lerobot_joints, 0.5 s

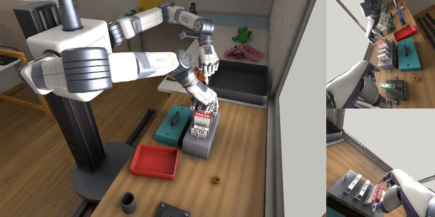R joints 113 18 -114 99 71 -65 88, 592 -15 155, 0 0 -100, 100 0 0, 43, tips 15 6 126, 17 84 126, 6 45 63, -10 43 56, -22 42 51. L joints 105 63 -102 105 111 -55 -23, 532 225 171, 0 0 -100, -50 87 0, 62, tips 15 5 124, 15 -100 126, 6 -43 74, -10 -40 66, -22 -39 59. Torso joints 569. Base. Camera 692 -637 659, -31 72 -62, 93 37 -3
{"right_j1.pos": 113.1, "right_j2.pos": 18.5, "right_j3.pos": -114.3, "right_j4.pos": 98.8, "right_j5.pos": 70.6, "right_j6.pos": -64.6, "right_j7.pos": 87.6, "right_grip.pos": 45, "right_thumb_x.pos": 15.2, "right_thumb_y.pos": 6.0, "right_thumb_z.pos": 125.7, "right_index_x.pos": 16.5, "right_index_y.pos": 84.1, "right_index_z.pos": 126.5, "right_middle_x.pos": 6.2, "right_middle_y.pos": 44.8, "right_middle_z.pos": 62.8, "right_ring_x.pos": -10.0, "right_ring_y.pos": 42.5, "right_ring_z.pos": 56.1, "right_little_x.pos": -22.0, "right_little_y.pos": 42.0, "right_little_z.pos": 51.2, "left_j1.pos": 105.5, "left_j2.pos": 62.6, "left_j3.pos": -102.5, "left_j4.pos": 104.6, "left_j5.pos": 110.8, "left_j6.pos": -54.9, "left_j7.pos": -23.3, "left_grip.pos": 64, "left_thumb_x.pos": 15.3, "left_thumb_y.pos": 5.4, "left_thumb_z.pos": 124.2, "left_index_x.pos": 15.4, "left_index_y.pos": -99.6, "left_index_z.pos": 125.7, "left_middle_x.pos": 6.1, "left_middle_y.pos": -43.3, "left_middle_z.pos": 74.2, "left_ring_x.pos": -9.8, "left_ring_y.pos": -40.0, "left_ring_z.pos": 65.7, "left_little_x.pos": -21.5, "left_little_y.pos": -39.4, "left_little_z.pos": 59.5, "t1.pos": 569.1, "forward.pos": 0.0, "left.pos": 0.0, "turn_left.pos": 0.0}

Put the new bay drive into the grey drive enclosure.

{"right_j1.pos": 123.0, "right_j2.pos": 27.8, "right_j3.pos": -109.8, "right_j4.pos": 106.9, "right_j5.pos": 79.8, "right_j6.pos": -69.1, "right_j7.pos": 80.1, "right_grip.pos": 30, "right_thumb_x.pos": 18.9, "right_thumb_y.pos": 46.0, "right_thumb_z.pos": 118.7, "right_index_x.pos": 19.1, "right_index_y.pos": 46.8, "right_index_z.pos": 117.6, "right_middle_x.pos": 6.2, "right_middle_y.pos": 44.9, "right_middle_z.pos": 63.4, "right_ring_x.pos": -9.8, "right_ring_y.pos": 42.2, "right_ring_z.pos": 55.9, "right_little_x.pos": -21.7, "right_little_y.pos": 42.0, "right_little_z.pos": 51.1, "left_j1.pos": 106.2, "left_j2.pos": 62.9, "left_j3.pos": -103.2, "left_j4.pos": 106.0, "left_j5.pos": 108.1, "left_j6.pos": -53.5, "left_j7.pos": -19.2, "left_grip.pos": 65, "left_thumb_x.pos": 15.3, "left_thumb_y.pos": 6.0, "left_thumb_z.pos": 124.9, "left_index_x.pos": 15.4, "left_index_y.pos": -99.1, "left_index_z.pos": 125.8, "left_middle_x.pos": 6.1, "left_middle_y.pos": -43.2, "left_middle_z.pos": 73.8, "left_ring_x.pos": -9.9, "left_ring_y.pos": -40.0, "left_ring_z.pos": 65.5, "left_little_x.pos": -20.9, "left_little_y.pos": -39.4, "left_little_z.pos": 58.8, "t1.pos": 570.2, "forward.pos": 0.0, "left.pos": 0.1, "turn_left.pos": 0.0}
